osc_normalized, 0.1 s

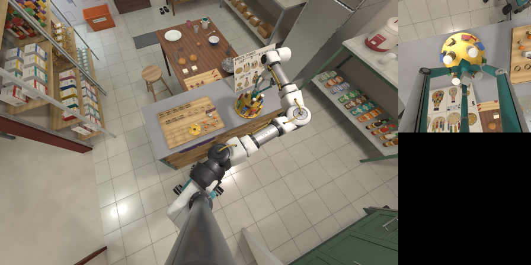R 120 -839 230, 3 2 -100, 92 40 4, 30, tips 0 -19 198, 18 10 199, -21 12 199. Base. Head -50 68. Camera 21 -57 1042, 24 -28 -93, -76 -65 0

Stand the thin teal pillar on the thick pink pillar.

[-0.001, -0.001, -0.012, 0.000, 0.000, 0.000, 0.84, 0.000, 0.000, 0.000, 0.000, 0.000, 0.000, 0.000, 0.000, 0.000, 0.000, 0.000, 0.000, 0.000, 0.000]
